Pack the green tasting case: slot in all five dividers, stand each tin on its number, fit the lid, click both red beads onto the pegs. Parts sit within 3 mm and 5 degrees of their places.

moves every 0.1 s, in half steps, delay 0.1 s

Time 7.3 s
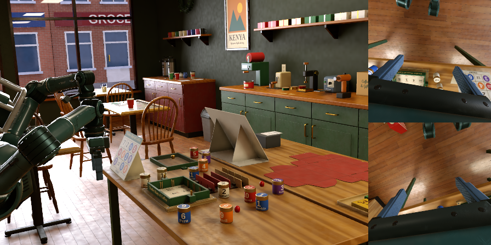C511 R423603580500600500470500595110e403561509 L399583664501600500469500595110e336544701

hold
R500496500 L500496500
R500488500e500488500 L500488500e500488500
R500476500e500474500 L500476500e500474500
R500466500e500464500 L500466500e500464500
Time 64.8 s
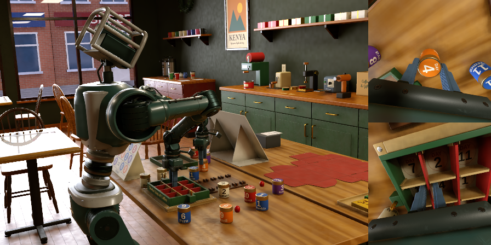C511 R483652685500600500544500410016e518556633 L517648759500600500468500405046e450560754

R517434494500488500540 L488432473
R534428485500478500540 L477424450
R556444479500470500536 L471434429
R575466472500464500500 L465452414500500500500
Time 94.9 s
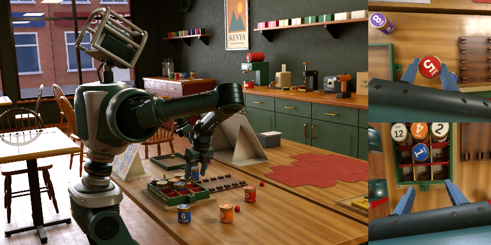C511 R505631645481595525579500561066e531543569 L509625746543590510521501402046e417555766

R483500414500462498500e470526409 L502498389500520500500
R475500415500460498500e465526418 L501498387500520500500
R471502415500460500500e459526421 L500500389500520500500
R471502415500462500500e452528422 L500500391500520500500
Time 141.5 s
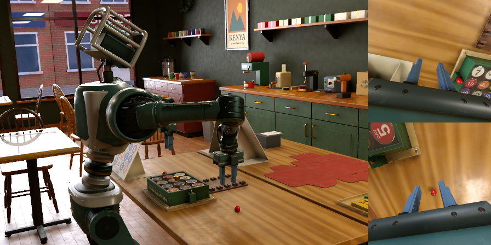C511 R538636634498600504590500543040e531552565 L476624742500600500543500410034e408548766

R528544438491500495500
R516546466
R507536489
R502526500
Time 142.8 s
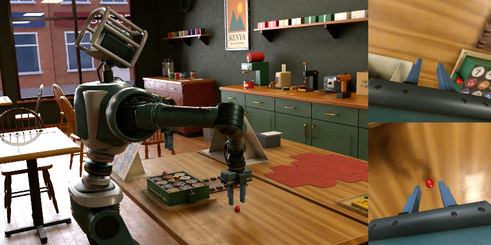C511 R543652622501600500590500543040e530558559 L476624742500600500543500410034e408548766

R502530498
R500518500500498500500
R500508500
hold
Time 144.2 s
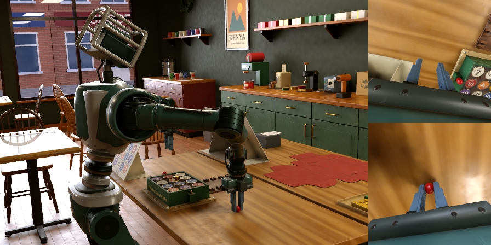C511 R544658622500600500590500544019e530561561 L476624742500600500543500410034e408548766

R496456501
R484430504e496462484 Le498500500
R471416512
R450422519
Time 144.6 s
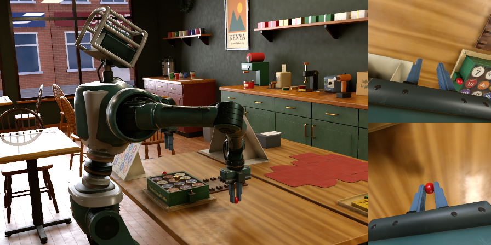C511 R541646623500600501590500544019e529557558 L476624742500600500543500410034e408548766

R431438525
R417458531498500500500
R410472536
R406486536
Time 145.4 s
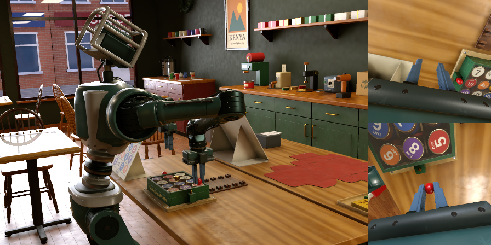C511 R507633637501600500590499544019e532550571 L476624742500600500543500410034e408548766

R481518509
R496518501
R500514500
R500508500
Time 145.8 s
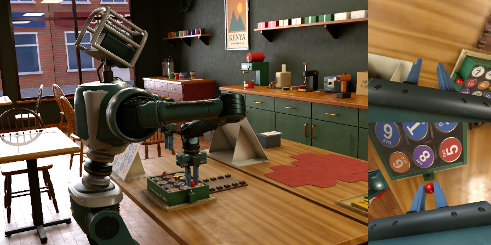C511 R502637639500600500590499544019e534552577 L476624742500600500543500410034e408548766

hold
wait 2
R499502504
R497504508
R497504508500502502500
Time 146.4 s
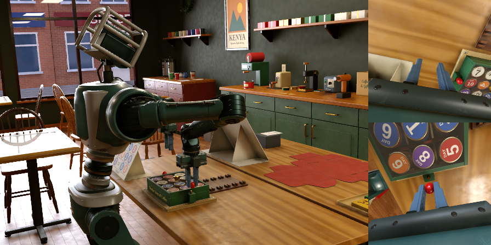C511 R502638639500600500590500544019e534553577 L476624742500600500543500410034e408548766

R497504508
R495504509
R495504509
R499506504
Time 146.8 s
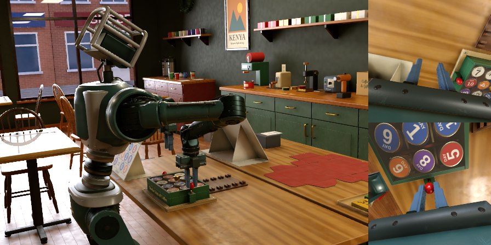C511 R501639641499600500590500543019e534554579 L476624742500600500543500410034e408548766

R500508502
R500510500
R500510500
R500510500
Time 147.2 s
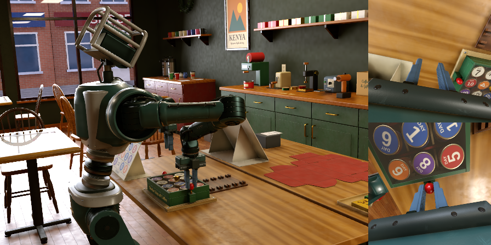C511 R501640641500600500590500543019e534555581 L476624742500600500543500410034e408548766

R500510500
R500510500
R500510500
R500510500
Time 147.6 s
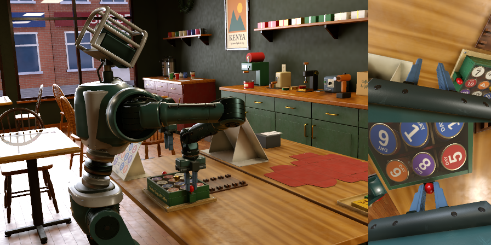C511 R501642642500600500590500543019e534557581 L476624742500600500543500410034e408548766

R500510500
R500510500
R500510500
R500514500
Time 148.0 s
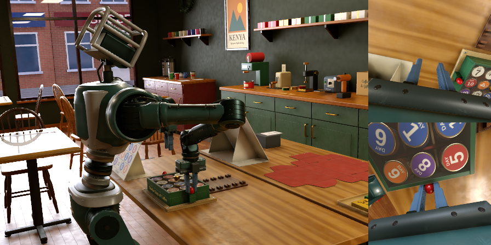C511 R501644642500600500590500543019e534558581 L476624742500600500543500410034e408548766

R500518500
R500522500
R500526500
R502500500
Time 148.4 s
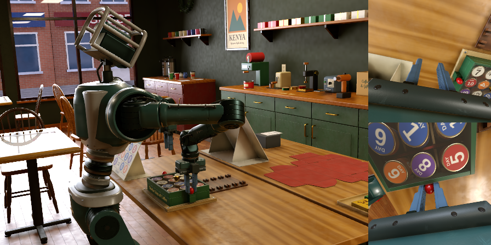C511 R501644641500600501590500543019e534558581 L476623741500600500543500410034e408548766

hold
R500498500
hold
hold
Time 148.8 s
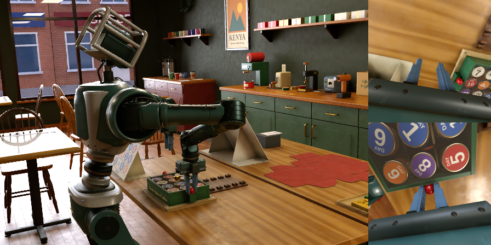C511 R501645642500600501590500543019e534558581 L476624742500600500543500410034e408548766

hold
R500496498
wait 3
R500498498498498502511
hold
hold
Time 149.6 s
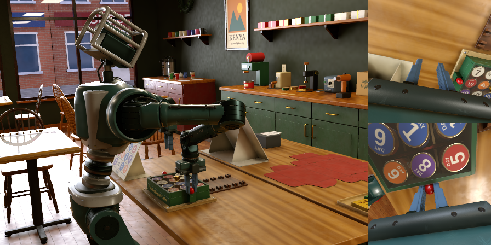C511 R501645641499600500590500544020e534558581 L476624742500600500543500410034e408548766

hold
hold
hold
R500478500
R502452498
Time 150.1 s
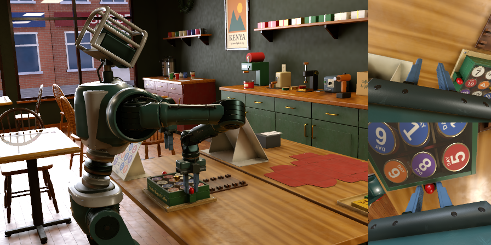C511 R501644641499600500590501544030e534558581 L476624742500600500543500410034e408548766

R509426489
R515412478
R531420458500500498500
R544440436e473462401
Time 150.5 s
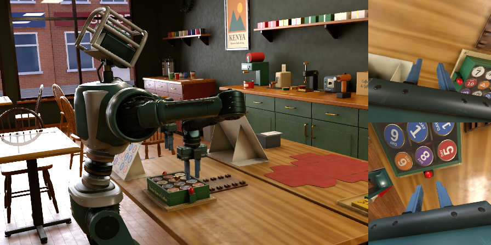C511 R503627638499600500590501544030e533550574 L476624742500600500543500410034e408548766

R554464422e463480388
R558482418e455500389
R556494420e451512400
R549502429e453516419
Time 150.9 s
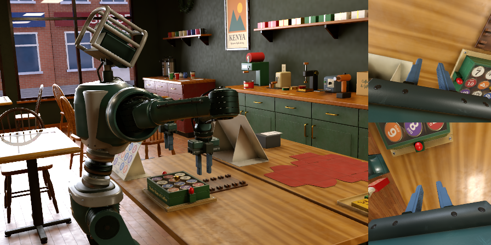C511 R515620621499600500590501544030e525545551 L476624742500600500543500410034e408548766

R533512455e472514453
R516518480
R505518493500500498500
R502514500
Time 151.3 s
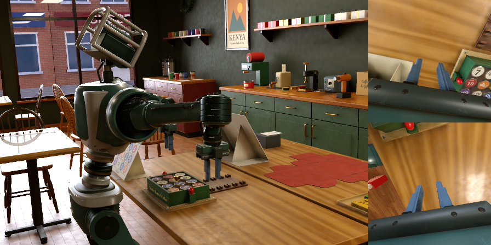C511 R521623612499600500590501544030e518548540 L476624742500600500543500410034e408548766

R498508500
R498504500
hold
hold
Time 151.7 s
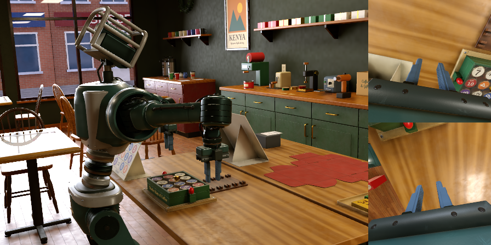C511 R521624612500600500590500544030e519549540 L476624742500600500543500410034e408548766

hold
hold
hold
hold
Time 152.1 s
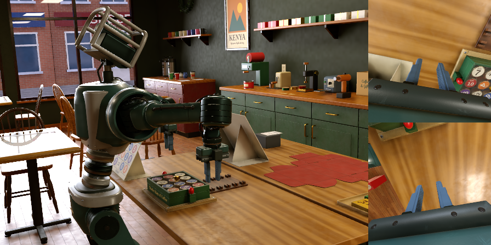C511 R521624612500600500590500544030e519549540 L476624742500600500543500410034e408548766

hold
hold
hold
hold
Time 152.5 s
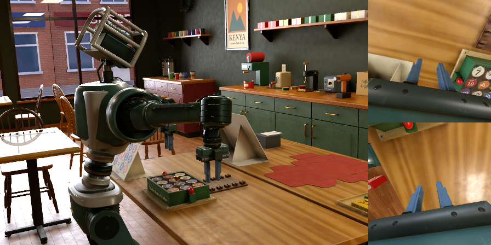C511 R521624612500600500590500544030e519549540 L476624742500600500543500410034e408548766

done
